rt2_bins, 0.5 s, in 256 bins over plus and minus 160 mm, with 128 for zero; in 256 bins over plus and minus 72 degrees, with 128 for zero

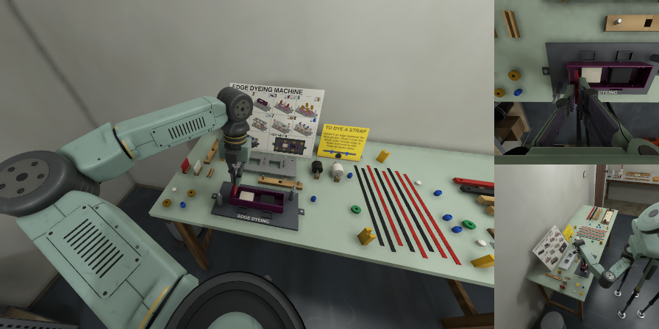R 614 -32 121, -9 4 -100, -35 -93 -1, 5. Base. Camera 237 -12 551, 71 -11 -70, -15 -99 0

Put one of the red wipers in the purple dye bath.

0 129 127 120 127 127 129 255 128 128 128
